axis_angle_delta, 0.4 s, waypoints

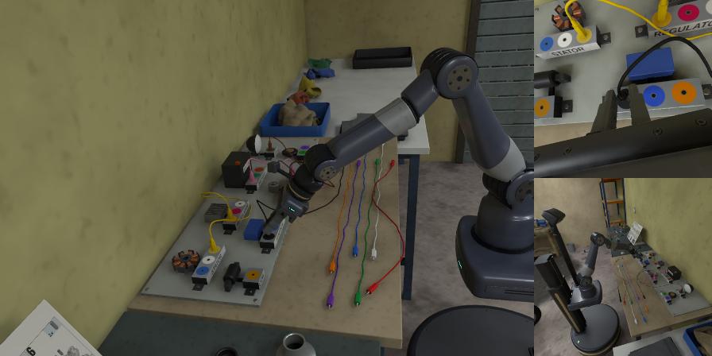R 659 208 61, 63 11 -77, 15 -99 -2, 19. Base. Camera 372 1089 684, 26 -85 -46, -96 -24 -11

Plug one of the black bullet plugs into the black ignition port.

position: -0.4 -0.1 -1.0; rotation: 0.19 -0.71 0.68 0.1
base: 0.0 0.0 0.0
